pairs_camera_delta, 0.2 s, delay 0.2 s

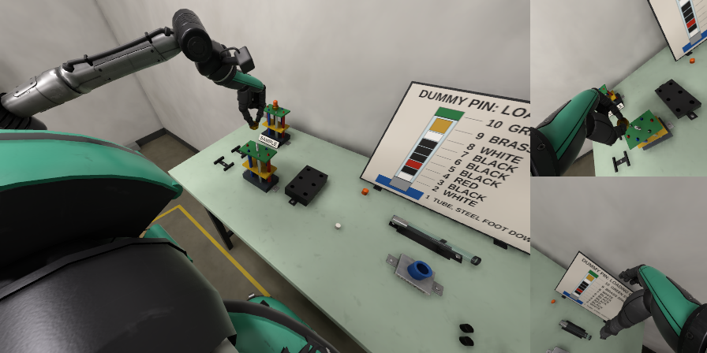R 399 -199 190, 5 68 73, 62 -59 51, 96, tips 15 -12 123, 21 106 124, 4 106 125, -13 107 122, -28 104 102. L -29 -153 478, 5 68 73, -66 57 -48, 2, tips 15 -36 123, 16 -60 124, 6 -45 63, -10 -43 56, -22 -41 51. Base. Head 39 43. Camera 1338, -5 -68 -73

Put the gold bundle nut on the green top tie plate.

R: position x=+0 y=+0 z=+0 | L: position x=+3 y=+34 z=+36 rotation rx=+0.1 ry=+0.1 rz=-0.1 grip=-2 thumb thumb_x=+1 thumb_y=-12 thumb_z=-4 index index_x=+2 index_y=+12 index_z=-4 middle middle_x=+0 middle_y=+0 middle_z=+1 ring ring_x=+0 ring_y=+0 ring_z=-1 little little_x=+0 little_y=+0 little_z=+0 | base forward=+0 left=+0 turn_left=+0.0
